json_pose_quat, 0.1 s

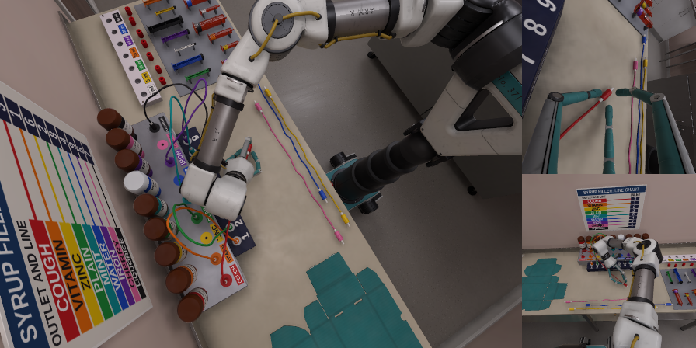R 483 -263 39, -46 -53 -71, -89 31 35, 31, tips 0 -23 199, 19 11 200, -19 11 199. Base. Camera 624 -16 784, -18 -20 -96, -88 48 7
{"arm": {"position": [0.483, -0.263, 0.039], "rotation": [0.374, 0.586, -0.716, 0.062], "gripper": 0.031, "thumb": [0.000, -0.023, 0.199], "index": [0.019, 0.011, 0.200], "middle": [-0.019, 0.011, 0.199]}, "base": [0.000, 0.000, 0.000]}

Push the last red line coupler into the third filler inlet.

{"arm": {"position": [0.473, -0.273, 0.021], "rotation": [0.373, 0.596, -0.708, 0.066], "gripper": 0.032, "index": [0.018, 0.010, 0.199]}}
